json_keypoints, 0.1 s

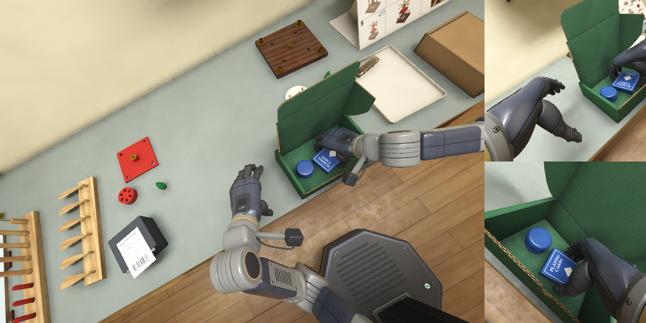R 517 33 824, 0 0 -100, 96 27 0, 61, tips 15 8 124, 21 84 126, 4 84 125, -12 84 122, -28 81 109. L 499 264 927, 16 -34 -93, -93 26 -25, 96, tips 16 12 123, 21 -106 124, 4 -106 125, -13 -107 122, -28 -103 103. Base. Camera 362 285 1484, 39 -1 -92, -45 -87 -18
{"right": {"points": [517.1, 32.6, 943.9, 477.4, 21.8, 824.1, 555.8, 43.7, 823.7], "thumb": [15.1, 7.7, 124.4], "index": [21.0, 84.2, 125.6], "middle": [4.1, 84.0, 125.0], "ring": [-12.4, 84.0, 121.8], "little": [-27.7, 80.9, 109.2]}, "left": {"points": [479.5, 304.5, 1037.9, 444.4, 278.9, 911.9, 552.6, 249.0, 941.3], "thumb": [15.5, 12.0, 122.7], "index": [21.4, -105.5, 124.0], "middle": [3.6, -106.1, 124.9], "ring": [-12.7, -106.8, 121.7], "little": [-27.7, -103.4, 102.7]}, "base": [0.0, 0.0, 0.000]}

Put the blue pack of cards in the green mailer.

{"right": {"points": [516.7, 32.4, 939.3, 484.1, 23.7, 819.4, 548.3, 41.5, 819.2], "thumb": [15.4, 21.8, 123.6], "index": [21.0, 76.9, 125.5], "middle": [4.1, 78.8, 124.2], "ring": [-12.3, 81.5, 121.9], "little": [-27.7, 80.8, 109.3]}, "left": {"points": [479.3, 304.2, 1038.2, 444.3, 278.8, 912.1, 552.4, 248.9, 941.4], "thumb": [15.7, 11.8, 122.7], "index": [21.7, -104.9, 124.3], "middle": [3.7, -106.2, 125.3], "ring": [-12.7, -106.9, 121.6], "little": [-28.0, -105.0, 102.3]}, "base": [0.0, 0.2, 0.000]}
